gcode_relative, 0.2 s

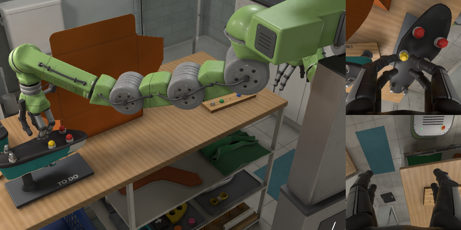R 416 -342 113, 0 0 -100, 0 100 0, 126, tips 18 -74 147, 18 74 147, -18 74 147, -18 -74 147. L 449 699 196, -3 6 -100, -88 -48 0, 24, tips 18 20 146, 18 -20 146, -18 -20 147, -18 20 147. Base. Camera -613 790 982, 71 -38 -59, -47 -88 1

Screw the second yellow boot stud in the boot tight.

T2 G91 G1 X-5.4 Y-5.7 Z-1.5 A0.0 B-0.1 C24.8 S23.8
